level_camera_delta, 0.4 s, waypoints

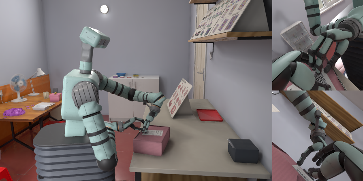R 33 465 1196, 87 50 6, 50 -87 3, 16, tips 13 25 104, 18 54 105, 3 53 105. L 46 479 1192, -30 95 7, 23 0 97, 48, tips 13 -9 105, 18 -69 105, 4 -69 105. Base. Camera 573, 0 20 98, 100 2 0

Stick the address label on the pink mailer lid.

R500500500t500500500i500500500m500500500 L501510500500500500501t500501500i500500500m500499500 B500500500
